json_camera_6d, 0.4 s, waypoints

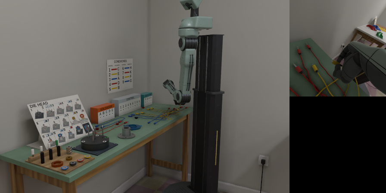R 335 83 2469, 3 87 49, 100 2 -9, 0, tips 22 41 128, 25 67 130, 8 54 76, -14 52 67. Base. Camera 586, 0 -98 -18
{"arm": {"position": [0.335, 0.083, 2.469], "rotation": [0.087, -0.489, 0.868, 0.996, 0.017, -0.090], "gripper": 0.000, "thumb": [0.022, 0.041, 0.128], "index": [0.025, 0.067, 0.130], "middle": [0.008, 0.054, 0.076], "ring": [-0.014, 0.052, 0.067]}, "base": [0.000, 0.000, 0.000]}

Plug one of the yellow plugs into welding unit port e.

{"arm": {"position": [0.316, 0.065, 2.435], "rotation": [-0.208, -0.477, 0.854, 0.976, -0.038, 0.216], "gripper": 0.000, "thumb": [0.023, 0.049, 0.124], "index": [0.026, 0.059, 0.126], "middle": [0.008, 0.053, 0.077], "ring": [-0.014, 0.052, 0.067]}, "base": [0.000, 0.000, 0.000]}
